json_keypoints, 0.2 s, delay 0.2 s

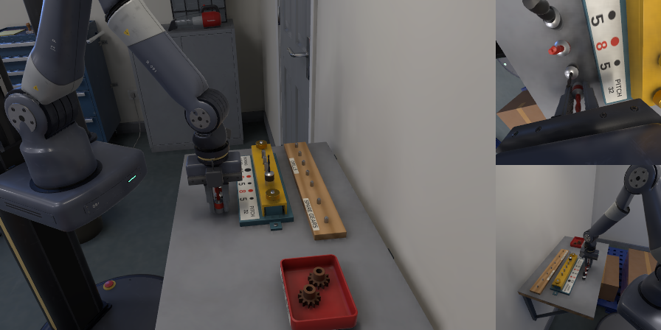R 442 71 23, -1 0 -100, 87 50 0, 20. Base. Camera 815 -479 502, -41 76 -50, 90 44 -7
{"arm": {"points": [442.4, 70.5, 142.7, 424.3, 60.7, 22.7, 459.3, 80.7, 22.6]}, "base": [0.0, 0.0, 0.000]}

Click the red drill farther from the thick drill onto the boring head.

{"arm": {"points": [452.6, 86.4, 220.6, 443.3, 81.7, 100.6, 460.8, 91.7, 100.6]}, "base": [0.1, 0.0, 0.000]}
